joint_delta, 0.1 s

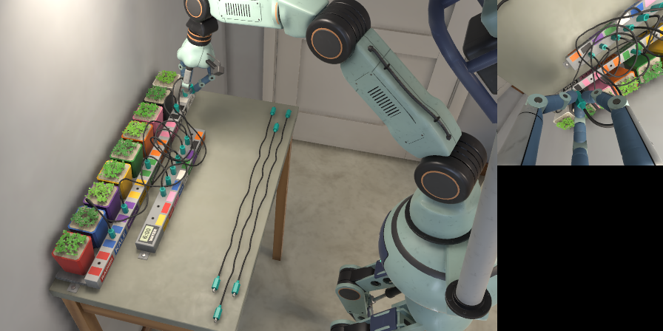R joints 21 37 59 13 67 -50, 616 -198 1029, 19 8 -98, 89 41 21, 7, tips 0 -13 144, 9 5 144, -9 5 144. Torso joints 250. Base. Camera 214 810 1909, 16 -65 -74, -97 -23 0

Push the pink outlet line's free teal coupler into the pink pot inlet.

R479511517519400621529t500528480i463481463m538482462 B500500500
